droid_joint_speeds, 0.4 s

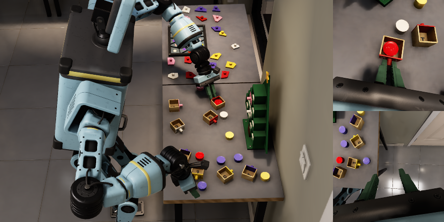R joints 75 96 -71 134 76 -63 27, 349 -401 200, 34 8 -94, 25 -97 0, 50. L joints 88 54 -112 100 84 -23 -17, 471 217 19, 28 -50 -82, -87 -50 0, 10. Torso joints 490. Base. Camera 283 -1342 1639, -1 67 -74, 100 -1 -3

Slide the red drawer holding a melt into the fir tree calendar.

[0.00, 0.00, 0.00, 0.00, 0.00, 0.00, 0.00, 0.54, 0.15, 0.11, 0.07, 0.20, -0.04, -0.19, 0.15, 0.94, 0.000, 0.000, 0.000, 0.000]
